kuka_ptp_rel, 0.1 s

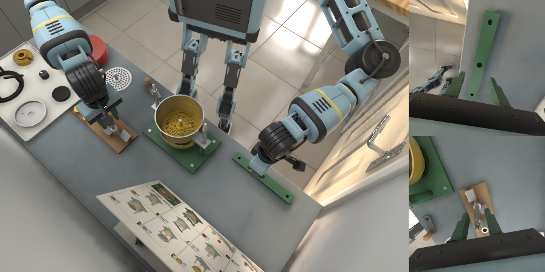R joints 97 29 -102 82 -91 76 -11, 522 -171 108, -1 0 -100, 90 -44 -1, 35. L joints 77 47 -81 87 74 -80 107, 493 309 52, -1 1 -100, 92 -39 -1, 53. Torso joints 502. Base. Camera 832 217 884, -42 -11 -90, -32 95 3

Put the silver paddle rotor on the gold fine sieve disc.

R: PTP_REL {A1 -0.09, A2 0.08, A3 -0.04, A4 0.08, A5 -0.08, A6 -0.10, A7 0.02}
